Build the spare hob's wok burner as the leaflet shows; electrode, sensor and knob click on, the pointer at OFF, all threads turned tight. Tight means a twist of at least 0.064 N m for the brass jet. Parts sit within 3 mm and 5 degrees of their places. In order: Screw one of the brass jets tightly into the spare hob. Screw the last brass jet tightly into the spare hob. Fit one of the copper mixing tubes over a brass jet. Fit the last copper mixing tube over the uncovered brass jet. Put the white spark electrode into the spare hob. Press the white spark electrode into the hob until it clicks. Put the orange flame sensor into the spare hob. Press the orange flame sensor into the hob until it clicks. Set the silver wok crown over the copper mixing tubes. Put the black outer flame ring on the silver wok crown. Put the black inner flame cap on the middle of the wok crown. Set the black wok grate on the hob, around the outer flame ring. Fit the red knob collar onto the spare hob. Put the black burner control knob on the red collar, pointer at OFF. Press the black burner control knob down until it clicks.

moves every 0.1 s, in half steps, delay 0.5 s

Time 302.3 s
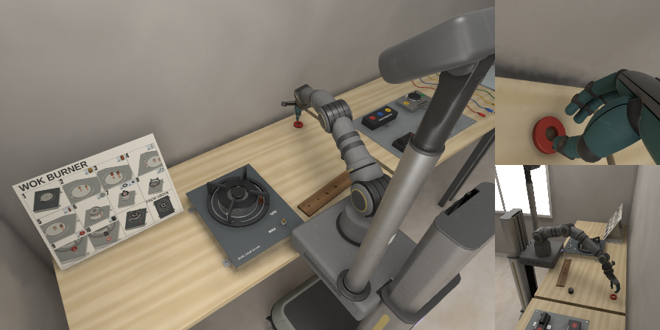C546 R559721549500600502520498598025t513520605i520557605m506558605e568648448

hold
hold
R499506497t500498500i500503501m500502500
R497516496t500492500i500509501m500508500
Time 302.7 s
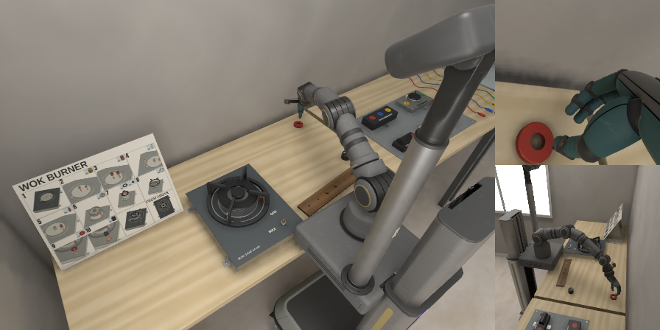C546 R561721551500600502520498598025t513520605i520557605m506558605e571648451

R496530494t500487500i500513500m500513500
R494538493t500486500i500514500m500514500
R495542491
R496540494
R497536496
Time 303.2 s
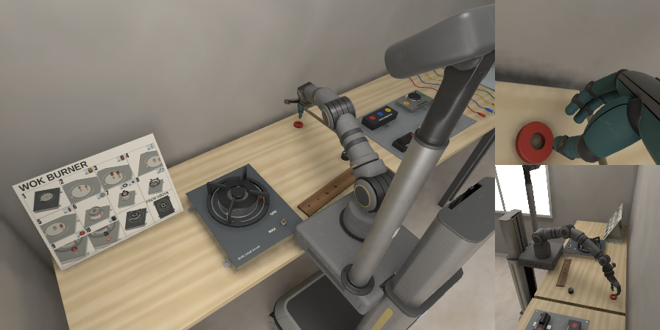C546 R561721551500600502520498598025t513520605i520558605m506558605e571648451

R499532497
R500524500
R500518500
hold
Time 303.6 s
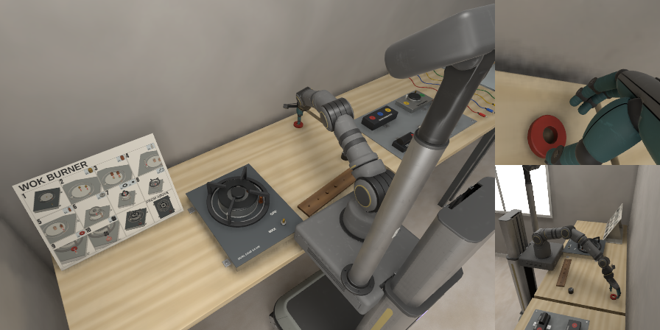C546 R560727550500600502520498598054t513506605i520573606m506573605e569650451

hold
hold
hold
Re513496501
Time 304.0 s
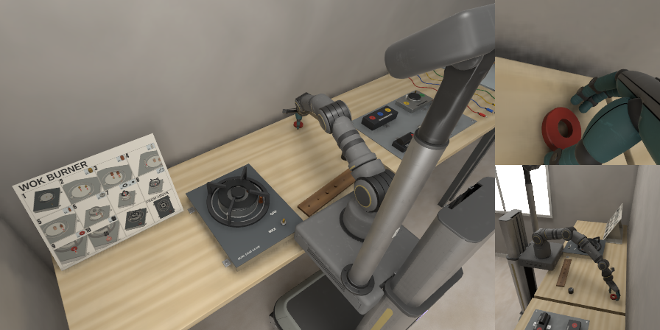C546 R560733550500600502520498598058t513504605i520574606m506575605e568653452

Re521494503
Re528494507
Rt500501500m500498500e529494505
Rt500504500i500496500m500495500
hold
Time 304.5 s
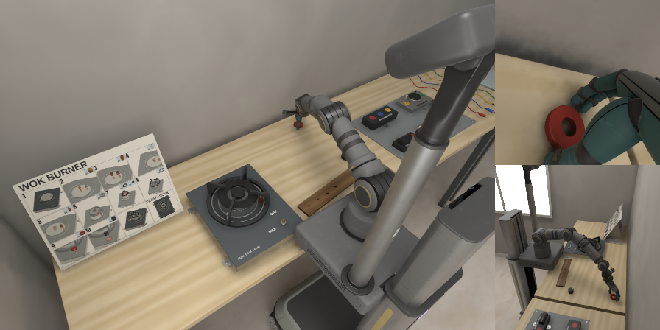C546 R560734550500600502520498598058t513504605i520574606m506575605e568654452

R500502500t500504500m500495500
Rt500504500i500496500m500495500
Rt500505500i500496500m500495500
Ri500496500m500495500
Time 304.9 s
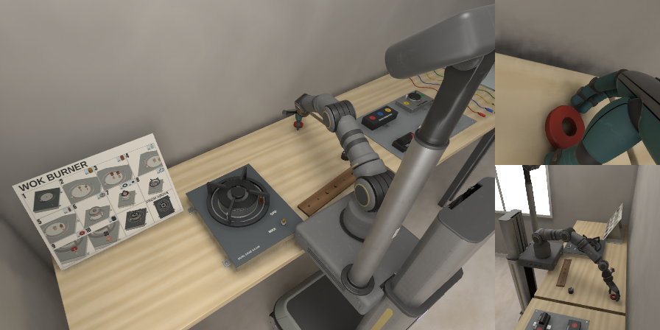C546 R560734550500600502520498598057t513504605i520574606m506574605e572653453

Rt500505500i500495500m500495500
Rt500505500i500495500m500495500
Rt500505500i500494500m500495500
Rt500501500i500494500m500497500
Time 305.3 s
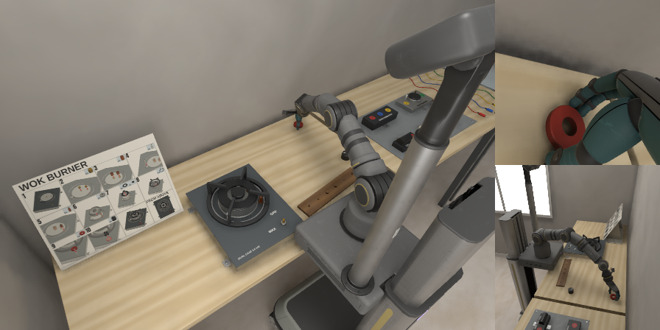C546 R560734549500600502520498598050t512506605i520569606m506567605e574653454

R502500501i500494500m499500500
R502498501t501504500i499498499m500498499
R501492498t501511500i499496499m500495499
R500486496t501517498i499494498m500493498
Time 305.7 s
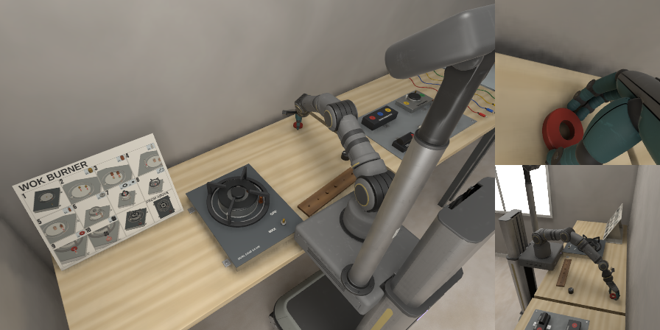C546 R560734549500600502520498598043t512507604i520563606m506562605e574653454

R495480482t501514499i499494499m500495499
R491478463m499494498
R484478431i499493499
R481480400
R476480378
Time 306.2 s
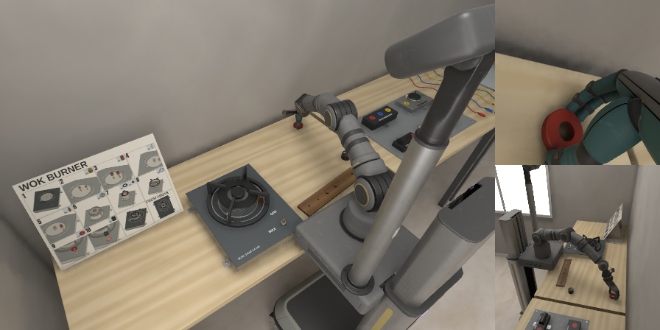C546 R560733549500600502520498598040t513507605i520561605m506560605e574652454

R475482365t500515498m500493498
R473482359t500516498i499492498
R473482357t500518498i499491498m500492498
R470482358e459446390
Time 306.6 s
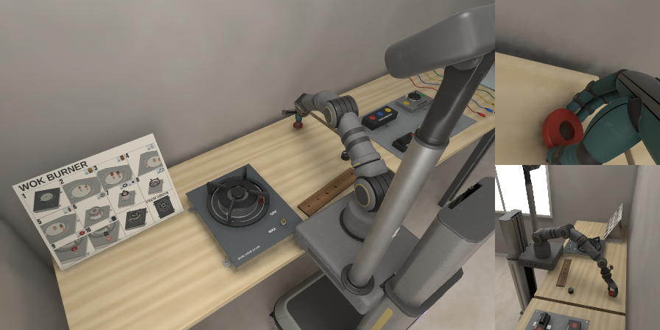C546 R559730544500600502520498598039t513509605i520561606m505560605e571645450

R470482358e468454385
R470484358e478458383
R472484358e487464381
R472484358e502466384
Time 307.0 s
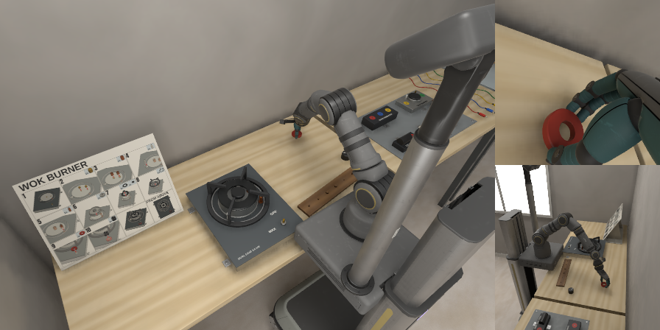C546 R554727523500600503519497598039t513509605i520560606m505560605e563631435

R472482358e520468388
R467482359e537468398
R462482360e553468412
R453482365e562470434
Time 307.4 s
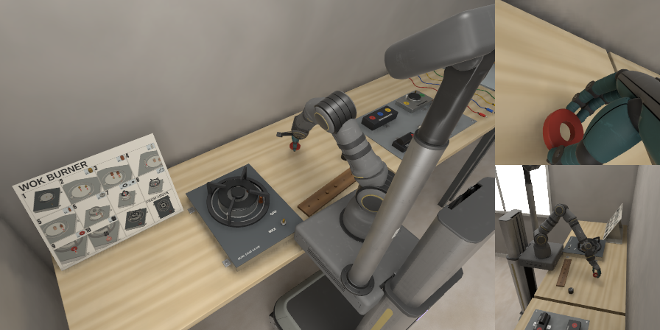C546 R549724499500600503520497598038t512509605i520560605m505560605e556623416

R447482369e563474455
R444482370e562478472
R445482368e555482482
R453482365e550486493
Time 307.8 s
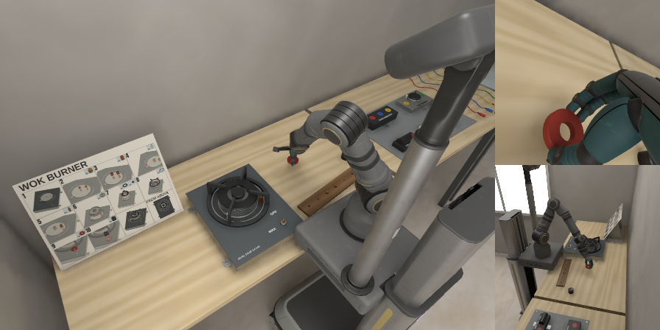C546 R544721475500600503520498598038t512509605i520560605m505560605e558618396

R464482361e545488499
R478484359e540490504
R490484358e533492505
R498486364e525496499
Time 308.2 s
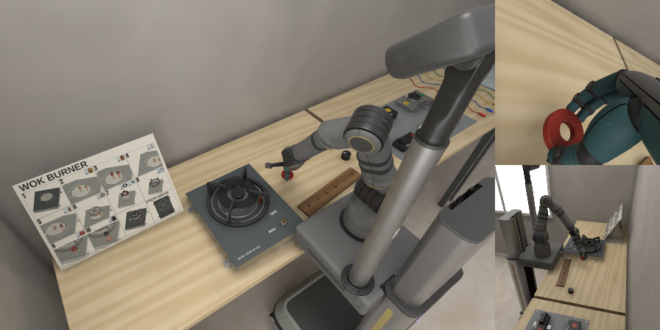C546 R536718452500600503520498598038t512509605i520560605m505560605e568613387

R502490375e516500490
R503494400
R503496428
R502498459
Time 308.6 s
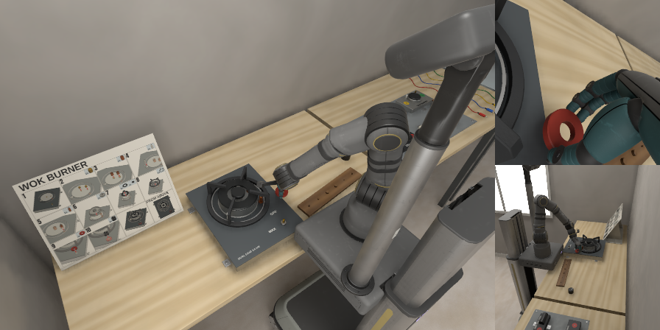C546 R529716429500600503520497598038t512509605i520560605m505560605e576611386

R500498482t499513499i499494499m500493498
Rt499512499m500494498
hold
Ri500494499
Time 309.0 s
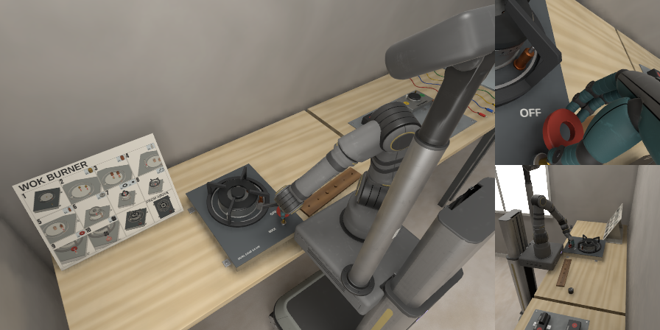C546 R530714408500600503520497598038t512509605i520560605m505560605e580610385

hold
hold
hold
hold
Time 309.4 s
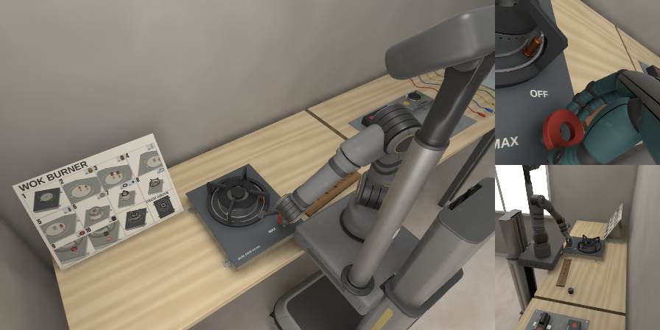C546 R530714402500600502520498598039t511509605i520560606m505560605e580610383

Rt502513499
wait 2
R502500505
R501502507
R500506509
R500512509
